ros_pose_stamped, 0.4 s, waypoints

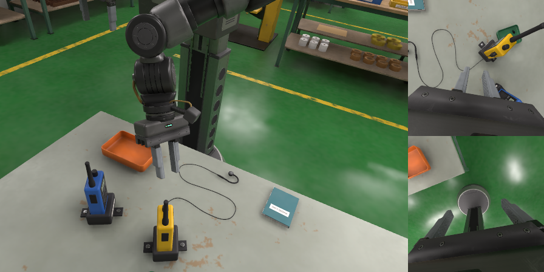R 365 -126 282, 0 0 -100, 0 -100 0, 110. L 626 358 138, 24 36 -90, 95 -29 13, 30. Camera 965 610 599, -68 -35 -64, -53 84 11
right_pose: {position: {x: 0.3654, y: -0.1257, z: 0.2824}, orientation: {x: -1.000, y: 0.000, z: 0.000, w: 0.000}}
right_gripper: {position: 0.1100}
left_pose: {position: {x: 0.6257, y: 0.3585, z: 0.1376}, orientation: {x: -0.777, y: -0.590, z: -0.207, w: 0.073}}
left_gripper: {position: 0.0298}

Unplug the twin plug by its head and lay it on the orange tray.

right_pose: {position: {x: 0.3653, y: -0.1256, z: 0.2822}, orientation: {x: -1.000, y: 0.000, z: 0.000, w: 0.000}}
left_pose: {position: {x: 0.6446, y: 0.3702, z: 0.1128}, orientation: {x: -0.899, y: -0.354, z: -0.242, w: 0.085}}
